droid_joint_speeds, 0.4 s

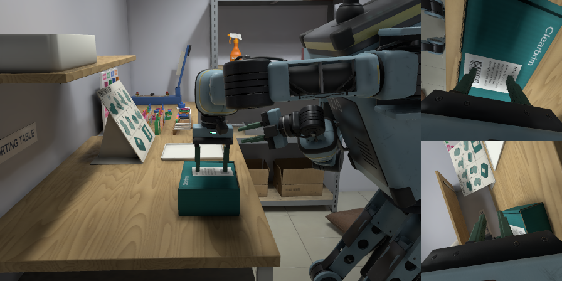R joints 21 7 -61 138 106 96 -40, 359 -124 156, 88 -39 -27, -25 11 -96, 26. L joints 113 9 -100 92 -95 79 -3, 461 -21 86, 3 0 -100, 100 4 3, 66. Torso joints 419. Base. Camera 477 1060 439, -1 -97 -25, -100 1 -1

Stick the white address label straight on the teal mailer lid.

[0.00, 0.00, 0.00, 0.00, 0.00, 0.00, 0.00, 0.76, 0.00, 0.01, 0.00, -0.02, 0.00, -0.02, -0.13, 0.40, 0.000, 0.000, 0.000, 0.000]
